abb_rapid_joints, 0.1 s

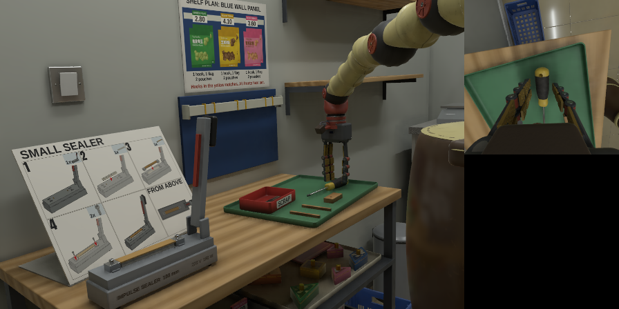R joints 19 86 5 21 1 68 56, 830 -273 44, -2 1 -100, -97 -26 1, 50. Torso joints 354. Camera -318 636 380, 90 -41 -17, -42 -90 -5
MoveAbsJ [19.0,86.5,5.2,21.1,0.6,67.9,55.7], vmax, fine, tool0;
g_MoveTo 49.8;
Set_torso [353.8];

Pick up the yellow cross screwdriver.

MoveAbsJ [19.0,91.6,1.8,17.8,0.4,69.0,55.7], vmax, fine, tool0;
